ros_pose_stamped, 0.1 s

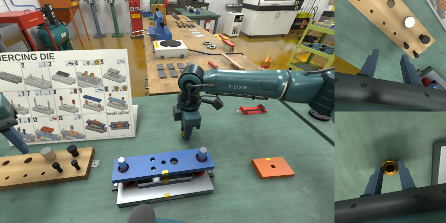R 460 -126 28, 1 0 -100, -100 -1 -1, 31. L 347 297 150, 1 1 -100, 49 -87 0, 44. Base. Head -8 40. Camera 113 -12 426, 76 -11 -64, -14 -99 0
right_pose: {position: {x: 0.4601, y: -0.1258, z: 0.0275}, orientation: {x: -0.712, y: 0.702, z: -0.006, w: 0.002}}
right_gripper: {position: 0.0308}
left_pose: {position: {x: 0.3470, y: 0.2974, z: 0.1504}, orientation: {x: -0.967, y: -0.253, z: -0.004, w: 0.002}}
left_gripper: {position: 0.0439}
base: {forward: 0.0000, left: 0.0000, turn_left: 0.000}
head: {pan: -0.140, tilt: 0.698}

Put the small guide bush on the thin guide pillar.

right_pose: {position: {x: 0.4571, y: -0.1223, z: 0.0430}, orientation: {x: -0.712, y: 0.702, z: -0.005, w: 0.002}}
right_gripper: {position: 0.0005}
left_pose: {position: {x: 0.3469, y: 0.2974, z: 0.1504}, orientation: {x: -0.967, y: -0.253, z: -0.005, w: 0.003}}
base: {forward: -0.0002, left: -0.0001, turn_left: 0.000}
head: {pan: -0.138, tilt: 0.699}
